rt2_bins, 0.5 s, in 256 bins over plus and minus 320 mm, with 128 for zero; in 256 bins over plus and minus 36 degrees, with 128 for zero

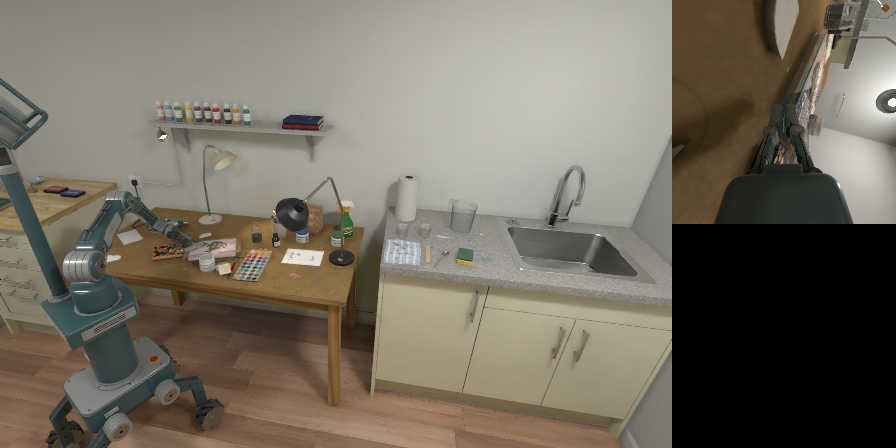R 567 254 788, 46 -78 -42, 22 -36 91, 1. Base. Camera -282 -1454 1806, 69 55 -47, 63 -78 1

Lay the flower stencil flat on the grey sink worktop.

0 131 124 152 128 128 128 255 128 128 128
